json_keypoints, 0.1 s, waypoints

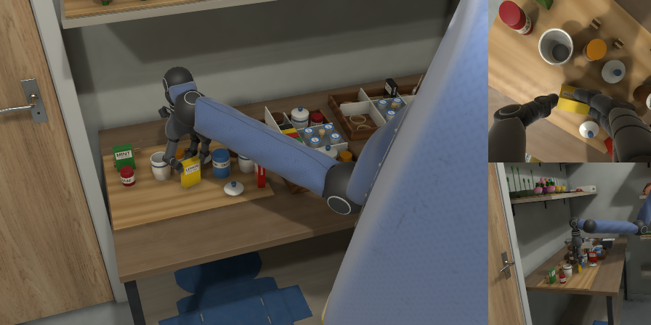R 839 -297 92, 0 0 -100, -8 -100 0, 35, tips 0 -30 175, 15 16 174, -15 40 179. Base. Camera 2 521 1021, 48 -62 -63, -80 -60 -2
{"arm": {"points": [838.9, -297.6, 212.1, 841.3, -269.8, 92.1, 836.8, -324.7, 92.0], "thumb": [0.0, -29.8, 175.4], "index": [15.2, 15.6, 173.9], "middle": [-15.2, 40.0, 178.5]}, "base": [0.0, 0.0, 0.000]}

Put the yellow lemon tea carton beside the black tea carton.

{"arm": {"points": [839.5, -297.1, 225.0, 840.9, -276.8, 104.9, 837.2, -317.7, 105.0], "thumb": [0.0, -18.1, 172.3], "index": [15.2, 18.5, 174.7], "middle": [-15.2, 18.4, 174.0]}, "base": [-0.2, -0.1, 0.000]}
